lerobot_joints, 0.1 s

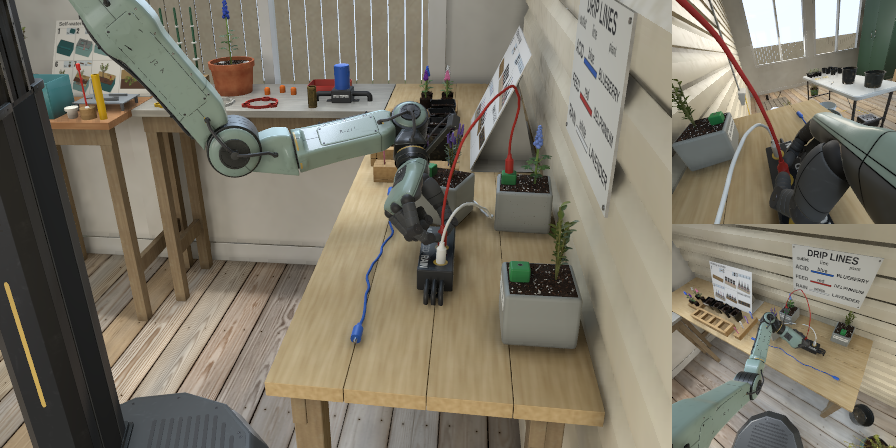R joints -4 26 72 -56 -104 147, 649 -173 864, 44 -53 -73, -76 -65 2, 3, tips 23 41 128, 24 70 131, 8 54 76, -14 52 67. Torso joints 640. Base. Camera 383 -1158 1385, 7 90 -43, 99 -10 -5
{"j1.pos": -4.1, "j2.pos": 25.9, "j3.pos": 72.0, "j4.pos": -56.1, "j5.pos": -104.1, "j6.pos": 146.7, "grip.pos": 2, "thumb_x.pos": 23.0, "thumb_y.pos": 40.5, "thumb_z.pos": 127.9, "index_x.pos": 24.2, "index_y.pos": 70.1, "index_z.pos": 130.8, "middle_x.pos": 8.1, "middle_y.pos": 54.5, "middle_z.pos": 75.7, "ring_x.pos": -13.7, "ring_y.pos": 52.2, "ring_z.pos": 67.0, "t1.pos": 640.0, "forward.pos": 0.0, "left.pos": 0.0, "turn_left.pos": 0.0}

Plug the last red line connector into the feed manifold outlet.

{"j1.pos": -4.0, "j2.pos": 25.9, "j3.pos": 72.0, "j4.pos": -56.1, "j5.pos": -104.1, "j6.pos": 146.7, "grip.pos": 1, "thumb_x.pos": 23.0, "thumb_y.pos": 39.5, "thumb_z.pos": 127.9, "index_x.pos": 24.2, "index_y.pos": 71.1, "index_z.pos": 130.9, "middle_x.pos": 8.1, "middle_y.pos": 54.6, "middle_z.pos": 75.7, "ring_x.pos": -13.7, "ring_y.pos": 52.3, "ring_z.pos": 67.0, "t1.pos": 640.0, "forward.pos": 0.0, "left.pos": 0.0, "turn_left.pos": 0.0}
